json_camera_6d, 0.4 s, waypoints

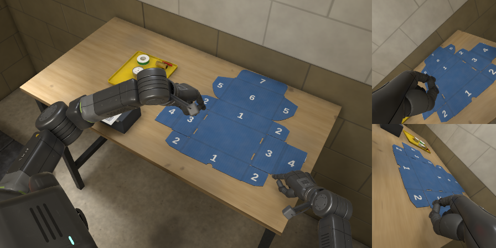R 307 212 1076, -6 48 88, -26 -86 45, 0, tips 33 78 95, 28 107 124, 5 40 64, -10 38 59, -22 38 54. L 5 -20 989, 2 63 78, -62 62 -48, 0, tips 32 -78 94, 28 -106 124, 6 -40 64, -9 -38 59, -22 -37 55. Base. Camera 1870, 0 -64 -77
{"right": {"position": [0.307, 0.212, 1.076], "rotation": [-0.964, 0.198, -0.176, -0.257, -0.856, 0.448], "gripper": 0.000, "thumb": [0.033, 0.078, 0.095], "index": [0.028, 0.107, 0.124], "middle": [0.005, 0.040, 0.064], "ring": [-0.010, 0.038, 0.059], "little": [-0.022, 0.038, 0.054]}, "left": {"position": [0.005, -0.020, 0.989], "rotation": [0.787, 0.474, -0.396, -0.617, 0.619, -0.485], "gripper": 0.000, "thumb": [0.032, -0.078, 0.094], "index": [0.028, -0.106, 0.124], "middle": [0.006, -0.040, 0.064], "ring": [-0.009, -0.038, 0.059], "little": [-0.022, -0.037, 0.055]}, "base": [0.000, 0.000, 0.000]}

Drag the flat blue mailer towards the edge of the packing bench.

{"right": {"position": [0.306, 0.240, 1.122], "rotation": [-0.965, 0.199, -0.173, -0.257, -0.857, 0.446], "gripper": 0.000, "thumb": [0.032, 0.078, 0.095], "index": [0.029, 0.111, 0.121], "middle": [0.005, 0.040, 0.065], "ring": [-0.010, 0.037, 0.059], "little": [-0.021, 0.037, 0.055]}, "left": {"position": [-0.062, -0.003, 1.092], "rotation": [0.665, 0.569, -0.484, -0.745, 0.555, -0.371], "gripper": 0.000, "thumb": [0.032, -0.078, 0.094], "index": [0.029, -0.110, 0.122], "middle": [0.006, -0.041, 0.064], "ring": [-0.009, -0.038, 0.059], "little": [-0.022, -0.037, 0.056]}, "base": [0.000, 0.000, 0.000]}
